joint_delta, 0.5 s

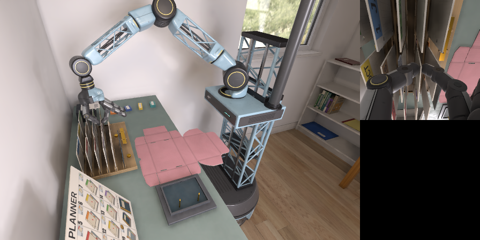R joints 29 50 39 83 -26 64 -168, 800 -48 157, -11 9 -99, -99 -3 11, 1, tips 0 -13 175, 30 122 159, 0 11 178, -30 122 159. Torso joints 498. Base. Camera 728 865 717, -31 -78 -55, -94 35 3

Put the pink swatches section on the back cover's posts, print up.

R502490505494506516498499t500517491i500493506m500471485r500493506
